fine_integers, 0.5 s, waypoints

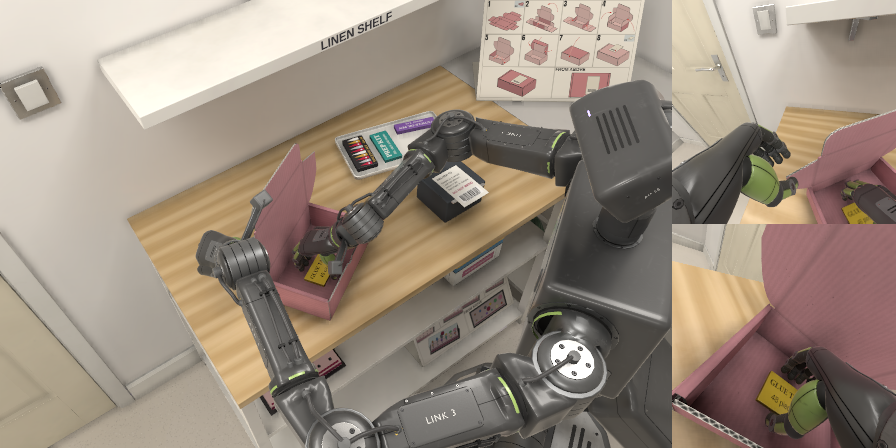R 544 14 800, 1 -1 -100, 100 5 1, 60, tips 15 10 124, 21 87 125, 4 84 125, -12 83 121, -27 85 110. L 615 165 1016, 2 -50 -86, -100 -3 0, 28, tips 15 -26 124, 21 -69 125, 4 -69 125, -13 -69 121, -27 -70 109. Base. Camera 139 643 1846, 31 -56 -77, -90 -43 -6
54448,1393,80009,21502,22680,-75,6041,1487,1014,12417,2086,8741,12523,392,8367,12507,-1225,8329,12131,-2703,8547,10967,61454,16528,101591,19603,-18983,5342,2806,1528,-2559,12420,2102,-6870,12529,368,-6860,12506,-1253,-6886,12122,-2728,-7048,10918,0,0,0

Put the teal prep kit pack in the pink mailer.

54447,1283,85122,21589,22772,-110,5854,1509,1024,12420,2084,8351,12504,394,8373,12492,-1222,8351,12130,-2695,8560,10970,61457,16532,101591,19609,-18989,5340,2768,1546,-2587,12422,2098,-6871,12526,372,-6839,12501,-1251,-6890,12119,-2771,-7076,10922,-11,-7,0
